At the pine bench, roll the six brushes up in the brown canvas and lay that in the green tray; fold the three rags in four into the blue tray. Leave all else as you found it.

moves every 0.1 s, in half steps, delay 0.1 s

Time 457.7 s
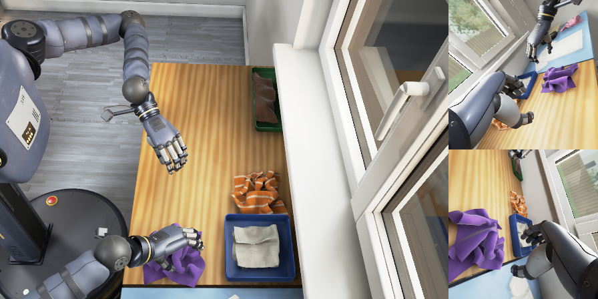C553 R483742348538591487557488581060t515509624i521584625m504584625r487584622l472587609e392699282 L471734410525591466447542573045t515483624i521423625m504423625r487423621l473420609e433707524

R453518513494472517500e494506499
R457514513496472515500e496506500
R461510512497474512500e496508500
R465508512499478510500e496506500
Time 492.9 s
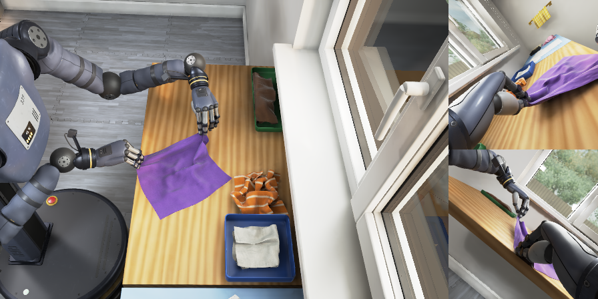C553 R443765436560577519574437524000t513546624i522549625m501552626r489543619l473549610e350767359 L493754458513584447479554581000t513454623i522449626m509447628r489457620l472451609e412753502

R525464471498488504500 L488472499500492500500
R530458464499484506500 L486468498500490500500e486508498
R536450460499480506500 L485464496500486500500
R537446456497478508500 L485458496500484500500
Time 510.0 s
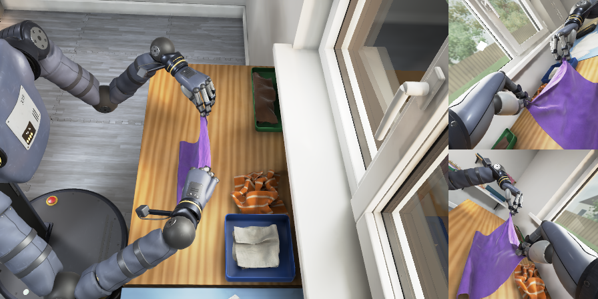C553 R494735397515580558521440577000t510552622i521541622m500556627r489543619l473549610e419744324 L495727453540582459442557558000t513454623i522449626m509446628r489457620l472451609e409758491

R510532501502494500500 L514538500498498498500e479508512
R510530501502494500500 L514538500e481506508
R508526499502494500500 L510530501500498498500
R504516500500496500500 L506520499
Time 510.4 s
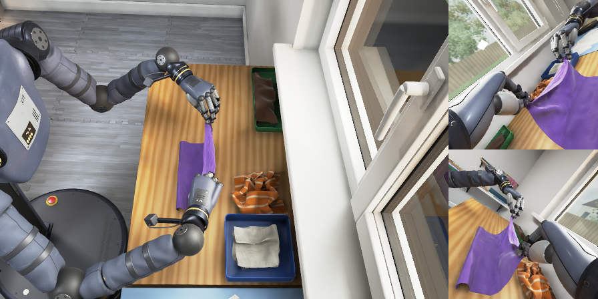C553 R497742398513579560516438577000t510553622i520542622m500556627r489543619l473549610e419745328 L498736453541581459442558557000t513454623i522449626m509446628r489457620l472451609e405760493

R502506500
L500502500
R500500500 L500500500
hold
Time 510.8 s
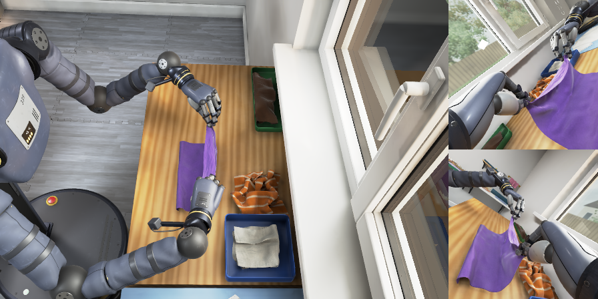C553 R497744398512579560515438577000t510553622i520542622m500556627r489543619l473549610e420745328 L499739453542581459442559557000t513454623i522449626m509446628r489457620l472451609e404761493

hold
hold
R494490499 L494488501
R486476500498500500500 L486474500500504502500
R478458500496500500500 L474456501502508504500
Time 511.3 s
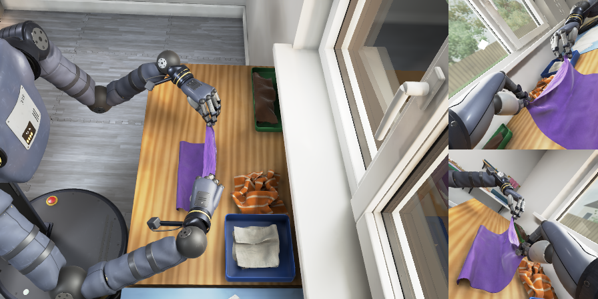C553 R497742397512579560515439577000t510553622i520542622m500556627r489543619l473549610e420745328 L498737453542581459442559557000t513454623i522449626m509446628r489457620l472451609e404760493

R470442501496500500500 L464440500502510504500
R466434500496500500500 L458432501504512504500
R464432500496500500500 L458430501504514504500
R462434498494498503500 L458432501504514504500
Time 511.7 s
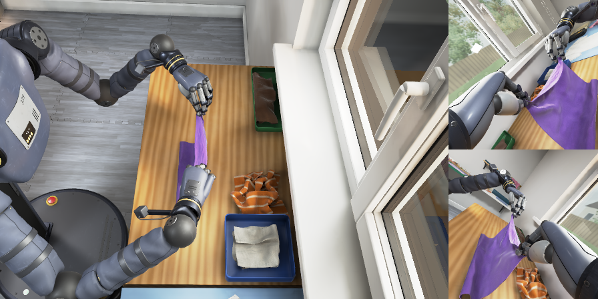C553 R490730397512581558515441579000t510553622i520542622m500556627r489543619l473549610e420743324 L490724453536583458446555563000t513454623i522449626m509446628r489457620l472451609e409757497

R460440500494498503500 L456436499502514504500
R454450499494498501500 L450446500504516504500
R444462500494496501500 L442460500504520504500
R436474499494492503500 L436472499506524503500
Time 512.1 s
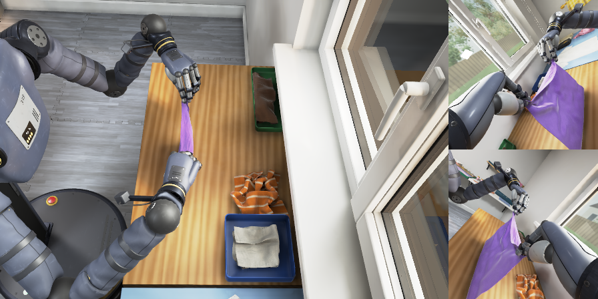C553 R480718397511584554515445582000t510553622i520542622m500556627r489543619l473549610e421738319 L479711453529585457452552571000t513454623i522449626m509446628r489457620l472451609e416750502

R432482499492492503500 L434480499507524505500
R432482499492492501500 L434484499507524505500
R432484501492492501500 L433484497506526503500e503484526
R432488501494492503500 L433486497506524503500e493476549
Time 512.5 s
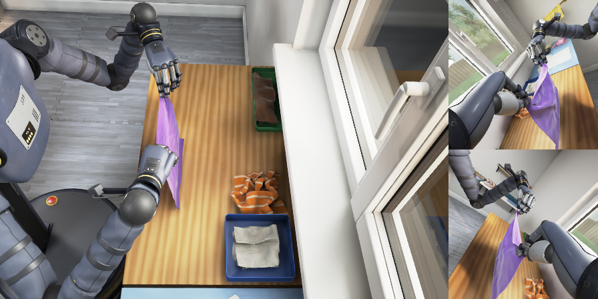C553 R465713397507587549511450586000t510553622i520542622m500556627r489543619l473549610e418736314 L464707453519588457465547581000t513454623i522449626m509446628r489457620l472451609e418747507

R434492501494492503500 L436492499506522503500e484472560
R438498501494492501500 L439500499506520503500e480478553
R439506499492492501500 L441506498506518503500e475482547
R441510498494492501500 L443510498506516501500e476490535
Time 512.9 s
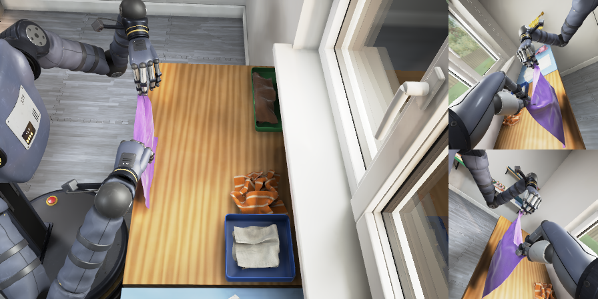C553 R450712397504589545506455589000t510553622i520542622m500556627r489543619l473549610e415735310 L450706453511591459477542588000t513454623i522449626m509446628r489457620l472451609e415742518

R444512500494494501500 L443510498504516502500e481502514
R450514501496494500500 L449514498502514502500e487516491
R460520500 L460520498502510502500e483522488
R474530499 L474530499500506502500e471526491
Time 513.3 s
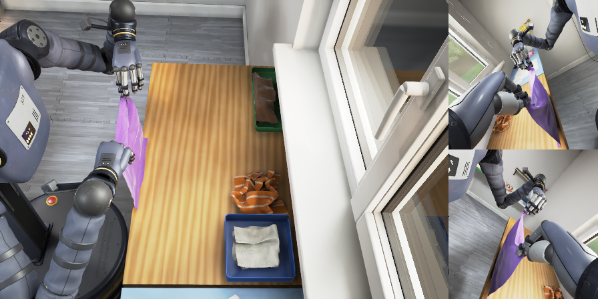C553 R439716397502591542502458591000t510553622i520542622m500557627r489543619l473549610e410736307 L438709452506592461486539591000t513454623i522449626m509446628r489457620l472451609e410742521

R486536498502498500500 L486534500498504500500e461530492
R498534500504498502500 L498534500496500498500e461530490
R510530499504500502500 L508530501496496498500e467526490
R524522499504502500500 L524522501496492500500
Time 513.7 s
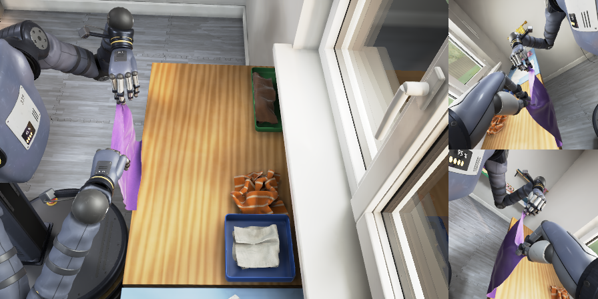C553 R436723397501590544502456590000t510553622i520542622m500557627r489543619l473549610e402739305 L435716452506591459487541590000t513454623i522449626m509446628r489457620l472451609e402748519

R538512500506504499500 L538514502494488501500
R546508501506504499500 L544510501494486499500
R548508501506504499500 L547506503496486498500
R546506499506504499500 L547506503496484498500
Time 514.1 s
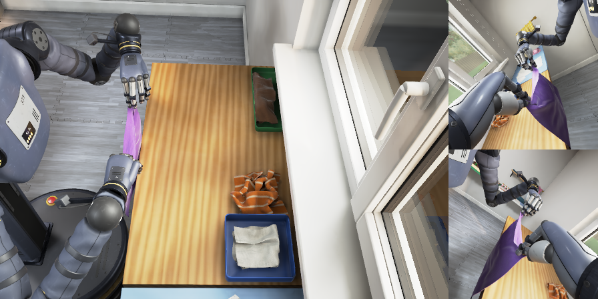C553 R445726397502588548504452588000t510553622i520542622m500557627r489543619l473549610e401742307 L444719452510590456479545587000t513454623i522449626m509446628r489457620l472451609e399752517

R546506499506506499500 L548508501494482497500e500512482
R548510499506506499500 L550512500494482497500
R550512500506504499500 L551512502494480497500
R550510500506504499500 L553512502494480497500
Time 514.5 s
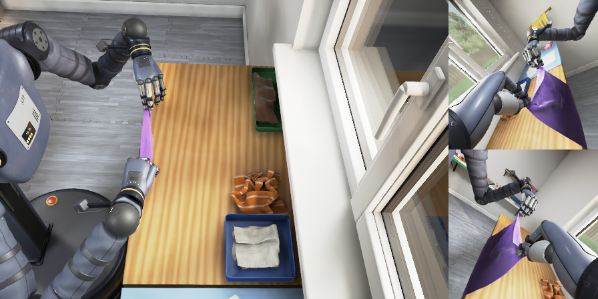C553 R456728397504586552507448585000t510553622i520542622m500556627r489543619l473549610e404744310 L455721453517587454469549582000t513454623i522449626m509446628r489457620l472451609e400753514

R550510500506504499500 L552514500494480497500
R550512500506504499500 L552514500496478496500
R550514499506504497500 L550514500496478496500
R548514499506504497500 L550516500496480496500
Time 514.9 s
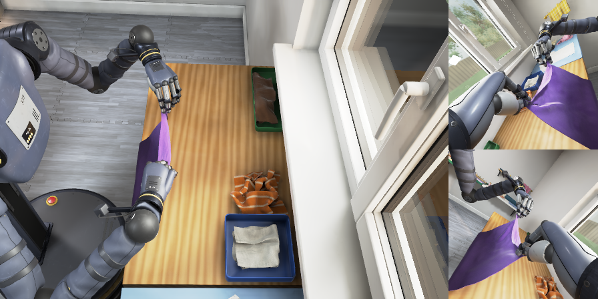C553 R467730397506583555509444583000t510553622i520542622m500556627r489543619l473549610e408745315 L467724453526585454458553574000t513453623i522449626m509446628r489457620l472451609e399756511

R546516501506504499500 L548518501496482496500
R544518501506504499500 L548520501496484496500
R544518499504504498500 L546522501496484496500
R542518499504504498500 L544522499496484496500
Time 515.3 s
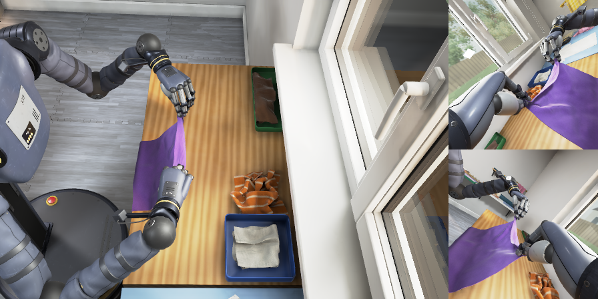C553 R477734397508580559511441580000t510553622i520542622m500557627r489543619l473549610e411746319 L479728453534583455450556566000t513453623i522449626m509446628r489457620l472451609e399758507

R540518500504504500500 L542520499498486496500
R530514501 L532516500498490498500
R520508500 L520510502498492498500
L510504501
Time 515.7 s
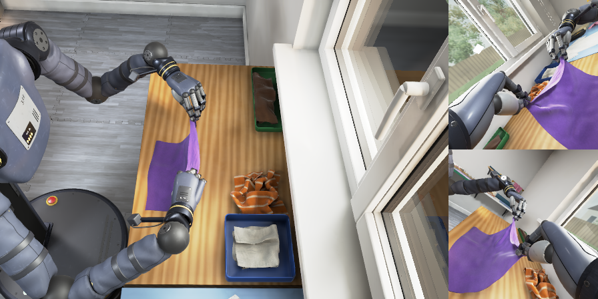C553 R485737397509579560512439578000t510553622i520542622m500557627r489543619l473549610e414747323 L487732453539581456445558560000t513453623i522449626m509446628r489457620l472451609e399759502

R500500500
hold
R500500500502500500500
hold
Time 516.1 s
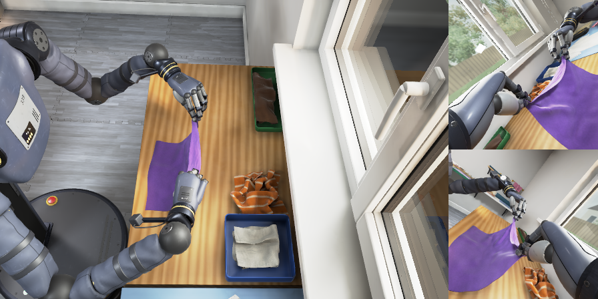C553 R486738397510579560512439578000t510553622i520542622m500557627r489543619l473549610e415746323 L488732453540581457445559559000t513453623i522449626m509446628r489457620l472451609e399760502

hold
hold
R502504500 L500504500
R504510500 L502510500500498500500
R508518501498498500500 L506520499
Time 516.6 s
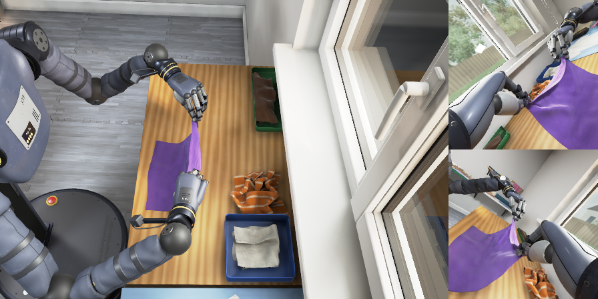C553 R486738397510579561512438578000t510553622i520542622m500557627r489543619l473549610e415747324 L488733453540581457445559559000t513453623i522449626m509446628r489457620l472451609e399760502

R510524501 L508526499500496500500
R510528501498498500500 L508530501
R508528499498496500500 L504532502502496500500
R498526500498496500500 L492530499
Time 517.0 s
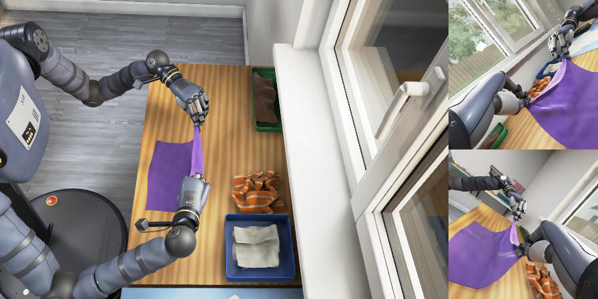C553 R488744397508580560511439579000t510553622i520542622m500557627r489543619l473549610e415747325 L490739453541581458443559558000t513453623i522449626m509446628r489457620l472451609e396761500

R484524500498496498500 L478530498
R472524499 L468528500
R466524500498498500500 L460528500
R464524500498496500500 L458528501
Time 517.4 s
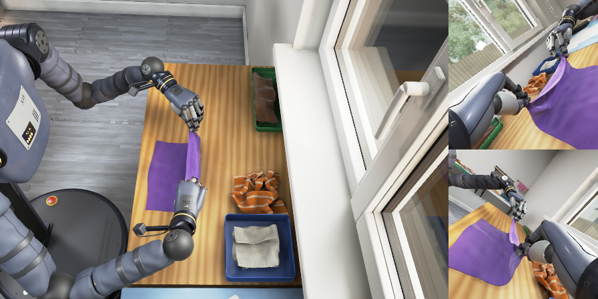C553 R484749397507580559509440580000t510553622i520542622m500557627r489543619l473549610e413749325 L484746453541581459443559558000t513453623i522449626m509446628r489457620l472451609e389764499

R466524500498496500500 L458528499
R466524500498498500500 L458530499500500502500
R464524498498498500500 L458530501
R464522498498498500500 L458530501500500502500
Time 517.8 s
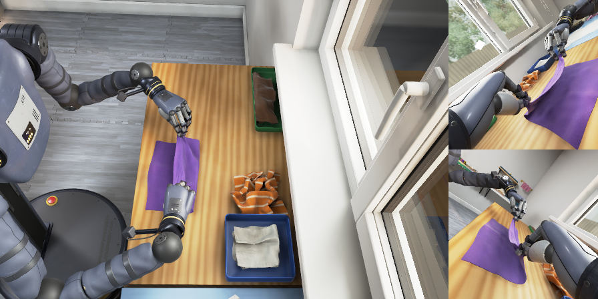C553 R476755397506581558507442581000t510553622i520542622m500557627r489543619l473549610e406752323 L475752453541581459443558558000t513453623i522449626m509446628r489457620l472451609e377766499

R466522500498498500500 L460530498502500502500
R468522500498498500500 L462528498502500502500
R470520499 L464526500
R470516499498500500500 L468522500502500502500
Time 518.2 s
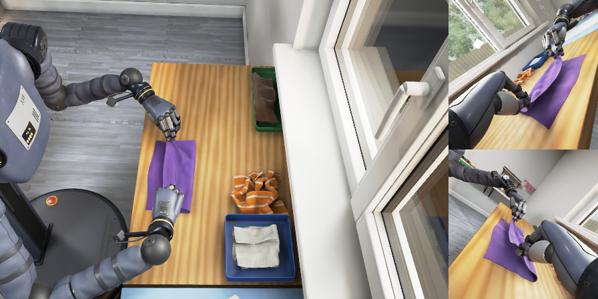C553 R469760397505582557506443582000t510553622i520542622m500557627r489543619l473549610e399754321 L466759453540582460442557558000t513453623i522449626m509446628r489457620l472451609e365766498

R472514499 L472520501
R480512500 L478514500
R488508501498498502500 L486508500500500502500
hold
